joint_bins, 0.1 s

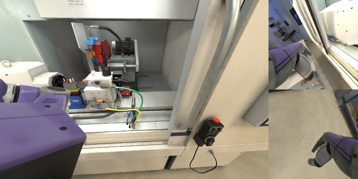R joints -26 11 12 86 -5 -51 33, 60 -372 640, -48 4 -88, 68 -62 -39, 13, tips 14 27 125, 15 67 125, 6 43 74, -10 40 66. L joints 62 61 93 116 -50 -96 -37, -168 649 1211, 5 15 -99, 56 -83 -9, 68, tips 14 10 124, 15 -103 124, 6 -43 74, -10 -40 66. Torso joints 540. Base. Head 37 31. Camera 75 54 1457, 68 52 -52, 60 -80 0

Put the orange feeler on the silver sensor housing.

128 128 128 128 128 128 128 34 128 128 128 128 128 128 128 128 128 128 128 128 130 133 136 131 126 137 128 180 128 128 128 128 128 128 128 128 128 128 128 128 128 128 128 128 128 128
